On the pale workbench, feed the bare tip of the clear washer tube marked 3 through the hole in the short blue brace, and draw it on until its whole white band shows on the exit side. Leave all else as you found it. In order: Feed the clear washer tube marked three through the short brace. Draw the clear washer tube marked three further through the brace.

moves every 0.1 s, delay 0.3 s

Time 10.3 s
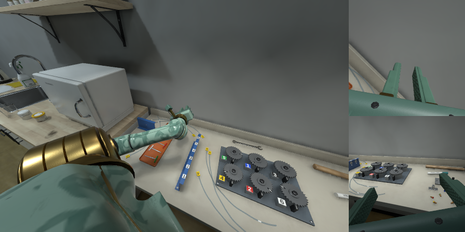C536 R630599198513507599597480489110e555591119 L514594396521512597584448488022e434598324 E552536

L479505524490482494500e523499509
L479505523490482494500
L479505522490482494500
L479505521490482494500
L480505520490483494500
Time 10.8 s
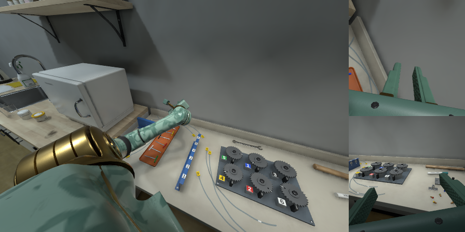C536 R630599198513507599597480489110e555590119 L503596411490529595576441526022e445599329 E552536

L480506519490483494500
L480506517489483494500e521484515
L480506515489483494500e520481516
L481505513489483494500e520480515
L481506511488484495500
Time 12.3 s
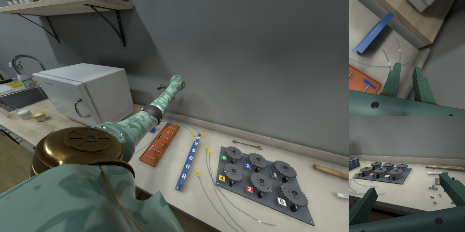C536 R630599198513507599597480489110e555591119 L474605428444578527507472596022e476572348 E552536

L500500500
hold
hold
R500502500e500504501 L500502500e502504500
R500508500e499511503 L500509500e506513499
R500516500e499519504 L500517500e510524498
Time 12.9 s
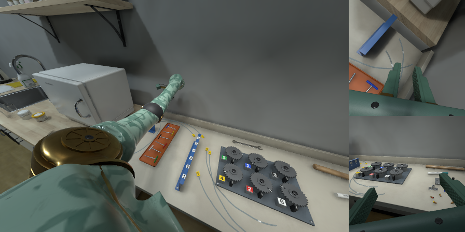C536 R630599198513507599597480489110e555591119 L473605428444579524505474596022e477570348 E552536

R501522500e499523504 L500522500e511529498
R500526500e499525505 L500526500e511530498
R500524500e499523504 L499524500e510529498
R500520500e499521502 L499520500e508527500
R500518500e500520502 L500518500e507526500
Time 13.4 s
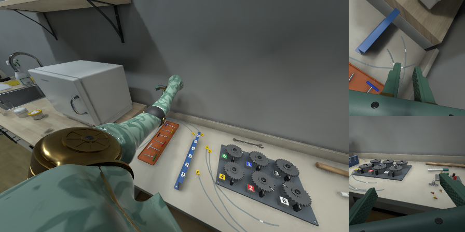C536 R629600197513507599597480489110e553592120 L472606427444579524505474597022e479573346 E552536

R499519500e499520502 L500520499e507527500
R500519500e499520502 L500519499e507526500
R500519500e500520503 L499518500e508525500
R500517500e499520502 L499518500e508524501
R499517500500500501500e499520502 L500518500e508525501
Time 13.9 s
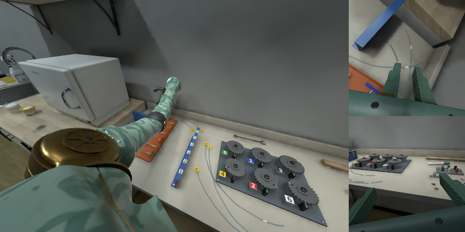C536 R626602195513507599597480489110e549592119 L469608424444579524505474596022e480577343 E552536

R499518500e499520502 L500518500e509526501
R500520499500500500500e499521503 L500520499e511527500
R500519499e499521504 L499519499e512526500
R500515500e499521503 L499515499e513524500
R499509500e499517502 L499509499e514519501
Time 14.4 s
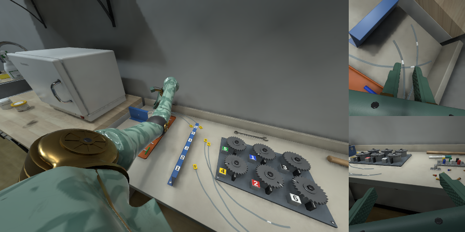C536 R622601192513507599598481489110e545592118 L465607422444579524505474596022e480580340 E552536

Le511508500
R499500499501500499500
hold
R499501500500500500500
hold
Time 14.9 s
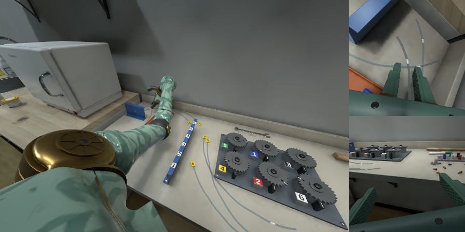C536 R619598190513507599597480489110e542592117 L462604419444579524505474596022e484583337 E552536

R500500500 L500501500500499500495
L499502501
L499503503
L500504504
L500503503
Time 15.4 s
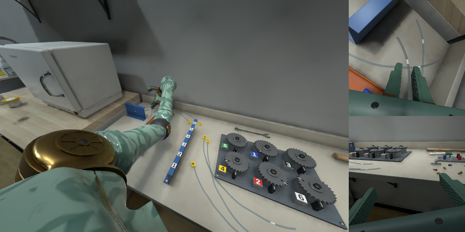C536 R619599190513507599597480489110e542593117 L462605420444579524504474596017e484582338 E552536

L500503503
L500503503
L500504504
L500504504
L499504503
